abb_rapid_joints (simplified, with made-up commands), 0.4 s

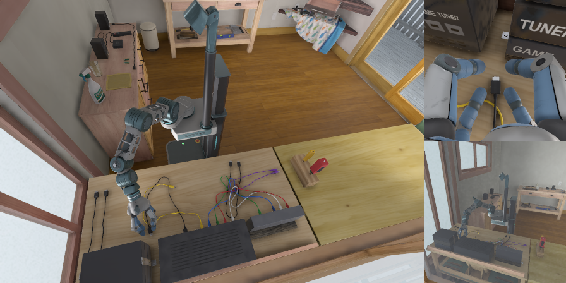R joints -47 -6 52 80 -36 9 104, 368 707 61, -17 75 -64, 79 -29 -54, 49, tips 0 -34 158, 34 0 157, 0 34 158, -34 0 158. Torso joints 557. Base. Camera 179 956 1083, -20 -54 -82, -96 26 7
MoveAbsJ [-47.4,-5.5,51.6,80.1,-36.3,8.7,103.9], v10, fine, tool0;
g_MoveTo 48.7;
Set_thumb [0.0,-33.8,157.7];
Set_index [34.1,0.0,157.3];
Set_middle [0.0,33.9,157.6];
Set_ring [-34.0,0.0,157.6];
Set_torso [557.0];
Set_base [0.0,0.0,0.0];

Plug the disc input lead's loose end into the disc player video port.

MoveAbsJ [-47.9,-5.5,55.0,80.3,-34.6,5.0,103.0], v80, fine, tool0;
g_MoveTo 42.1;
Set_thumb [0.0,-27.8,157.7];
Set_index [28.1,0.0,157.3];
Set_middle [0.0,27.9,157.6];
Set_ring [-28.0,0.0,157.6];
